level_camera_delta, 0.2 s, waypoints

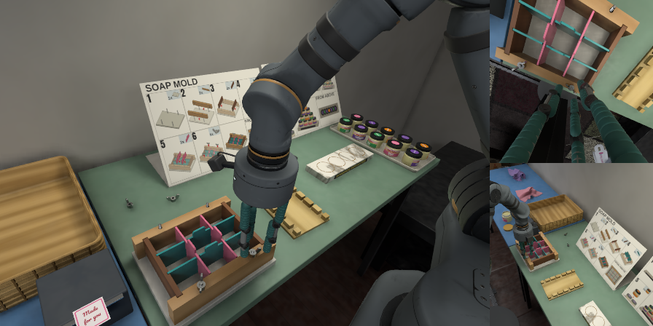R 53 433 355, 0 100 0, -29 0 96, 38. Base. Camera 539, 5 57 82, 100 -8 0

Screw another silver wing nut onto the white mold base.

R480479520500466500502
